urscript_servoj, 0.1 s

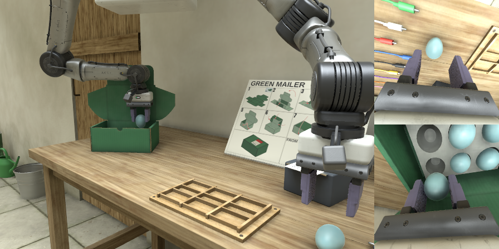R joints -15 31 -95 116 -14 -87 -93, -96 -78 114, -5 -1 -100, 14 -99 0, 42. L joints 26 40 -36 59 51 -70 156, 491 472 98, 0 0 -100, -45 -90 0, 52. Torso joints 602. Base. Camera 938 347 291, -96 -22 -18, -22 97 0
servoj([-0.2552, 0.5357, -1.6541, 2.0300, -0.2435, -1.5177, -1.6223]) # right
rq_move(142) # right
servoj([0.4496, 0.7024, -0.6259, 1.0212, 0.8904, -1.2160, 2.7256]) # left
rq_move(115) # left
set_torso([0.602])
set_base([0.000, 0.000, 0.0000])

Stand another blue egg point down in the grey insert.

servoj([-0.2494, 0.5282, -1.6501, 1.9874, -0.2362, -1.4823, -1.6174]) # right
rq_move(156) # right
servoj([0.4474, 0.6833, -0.6276, 0.9674, 0.8887, -1.1797, 2.6843]) # left
set_base([0.000, 0.000, 0.0001])
